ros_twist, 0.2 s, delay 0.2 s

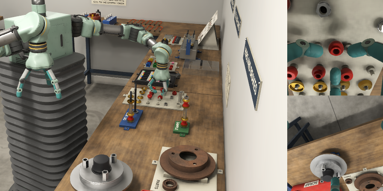R 383 -368 284, 0 0 -100, 55 84 0, 142, tips 0 -82 147, 71 41 147, -71 41 147. L 515 366 31, 0 0 -100, 76 -65 0, 40, tips 0 29 133, 24 -14 132, -24 -14 132. Base. Camera 1246 -1190 776, -43 81 -40, 87 49 3

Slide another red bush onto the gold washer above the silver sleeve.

right_twist: {linear: {x: 0.000, y: 0.000, z: 0.000}, angular: {x: 0.00, y: 0.00, z: 0.00}}
right_gripper: {position: 0.142}
right_thumb: {thumb_x: 0.000, thumb_y: 0.000, thumb_z: 0.000}
right_index: {index_x: 0.000, index_y: 0.000, index_z: 0.000}
right_middle: {middle_x: 0.000, middle_y: 0.000, middle_z: 0.000}
left_twist: {linear: {x: 0.003, y: -0.004, z: 0.000}, angular: {x: 0.00, y: 0.00, z: 0.00}}
left_gripper: {position: 0.040}
left_thumb: {thumb_x: 0.000, thumb_y: 0.000, thumb_z: 0.000}
left_index: {index_x: 0.000, index_y: 0.000, index_z: 0.000}
left_middle: {middle_x: 0.000, middle_y: 0.000, middle_z: 0.000}
cmd_vel: {linear: {x: 0.000, y: 0.000}, angular: {z: 0.00}}
